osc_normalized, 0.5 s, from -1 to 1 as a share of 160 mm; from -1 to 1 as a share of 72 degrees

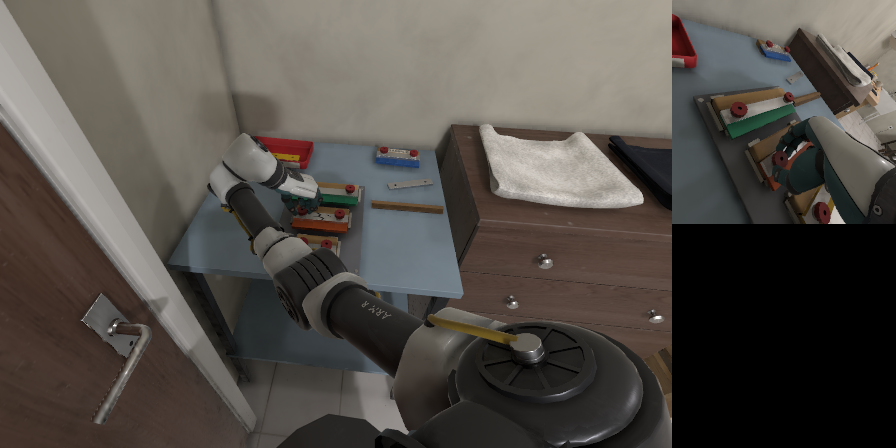R 575 -370 58, 0 0 -100, -26 -96 0, 19, tips 15 31 123, 24 65 125, 6 64 124, -10 41 62, -21 39 56. Base. Head -39 44. Camera 71 -55 611, 53 -45 -72, -63 -77 2

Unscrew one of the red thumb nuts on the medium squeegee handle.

[0.001, -0.002, -0.002, 0.001, 0.002, 0.330, 0.91, -0.002, -0.009, 0.007, -0.001, -0.007, 0.004, -0.005, -0.005, 0.006, 0.001, 0.005, -0.025, -0.005, 0.003, -0.017, 0.000, 0.000, 0.000, 0.000, 0.000]
